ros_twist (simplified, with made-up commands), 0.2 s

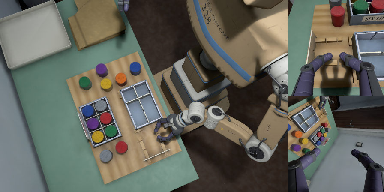R 344 -216 496, 48 70 -53, 34 41 85, 71, tips 0 -44 146, 0 43 147. L 403 201 98, 67 -2 -74, -6 -100 -2, 15, tips 0 16 146, 0 -16 147. Base. Camera 510 270 1315, -10 -20 -97, -89 45 0

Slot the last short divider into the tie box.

right_twist: {linear: {x: 0.000, y: 0.000, z: 0.000}, angular: {x: 0.00, y: 0.00, z: 0.00}}
right_gripper: {position: 0.072}
right_thumb: {thumb_x: 0.000, thumb_y: 0.000, thumb_z: 0.000}
right_index: {index_x: 0.000, index_y: 0.000, index_z: 0.000}
left_twist: {linear: {x: 0.025, y: 0.228, z: -0.004}, angular: {x: -0.07, y: 0.01, z: -0.02}}
left_gripper: {position: 0.015}
left_thumb: {thumb_x: 0.000, thumb_y: 0.000, thumb_z: 0.000}
left_index: {index_x: 0.000, index_y: 0.000, index_z: 0.000}
cmd_vel: {linear: {x: 0.000, y: 0.000}, angular: {z: 0.00}}
